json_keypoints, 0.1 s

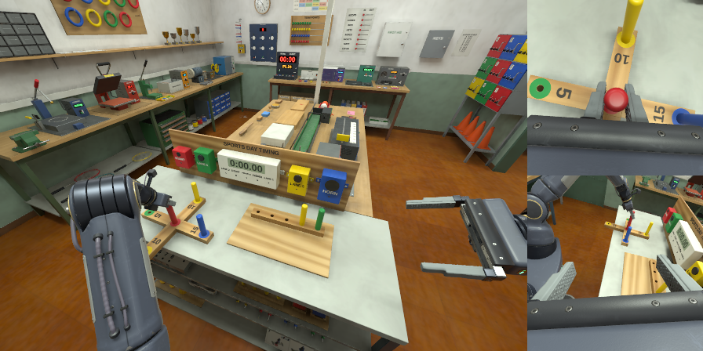R 344 -227 430, 14 93 -35, 95 -3 30, 110. L 594 523 140, 60 -6 -80, -9 -100 0, 24. Base. Camera 59 16 733, 80 15 -59, 18 -98 0
{"right": {"points": [327.5, -338.3, 472.6, 281.9, -225.6, 410.7, 405.9, -229.0, 449.5]}, "left": {"points": [521.6, 529.1, 235.6, 592.0, 500.7, 140.1, 595.8, 544.3, 139.9]}, "base": [0.0, 0.0, 0.000]}

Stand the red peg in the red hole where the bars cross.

{"right": {"points": [327.5, -338.4, 472.5, 282.0, -225.7, 410.5, 405.9, -229.1, 449.5]}, "left": {"points": [520.9, 528.9, 235.8, 592.3, 512.4, 140.3, 594.0, 532.4, 140.2]}, "base": [0.0, -0.1, 0.000]}
